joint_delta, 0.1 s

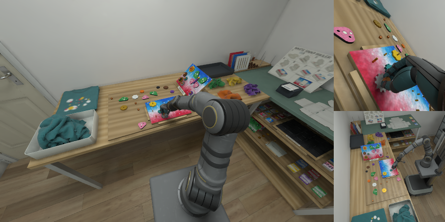R joints 35 19 33 115 34 16 -61, 523 29 52, 5 3 -100, 91 41 6, 7, tips 13 29 104, 18 48 105, 3 49 105. Torso joints 449. Base. Camera 17 139 622, 67 -17 -72, -25 -97 0

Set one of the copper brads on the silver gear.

R498494497498498507505493t501511496i499494498m501495498
